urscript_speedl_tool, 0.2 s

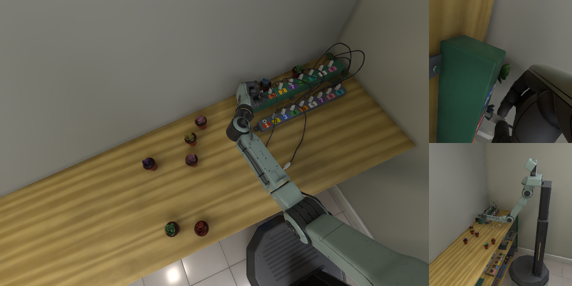R 120 752 527, 79 34 51, -55 2 84, 0, tips 19 42 129, 25 66 131, 8 54 75, -13 52 67. Base. Camera 840, -10 92 37, 99 11 0

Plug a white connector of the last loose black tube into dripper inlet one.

speedl(in_tool([-0.035, -0.001, -0.015, 0.00, 0.00, 0.00]), a=5)
rq_move(255)
set_thumb([0.000, 0.000, 0.000])
set_index([0.000, 0.000, 0.000])
set_middle([0.000, 0.000, 0.000])
set_ring([0.000, 0.000, 0.000])
set_base([0.000, 0.000, 0.00])
